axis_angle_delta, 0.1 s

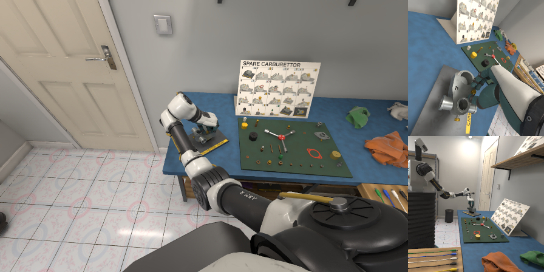R 542 -287 106, 0 -4 -100, -10 -99 4, 18, tips 18 30 125, 24 62 125, 6 63 125, -10 39 65, -21 40 59. Base. Head -26 49. Camera 69 -37 694, 58 -28 -76, -43 -90 0

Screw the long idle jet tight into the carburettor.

position: -0.2 0.2 -0.2; rotation: -0.01 0.01 1.00 28.1; gripper: 2.3; thumb: -0.3 -0.5 0.1; index: 0.0 0.0 0.0; middle: 0.0 0.0 0.1; ring: 0.0 0.0 0.1; little: 0.0 0.0 0.0
base: 0.0 0.0 0.0
head: 0.1 0.0
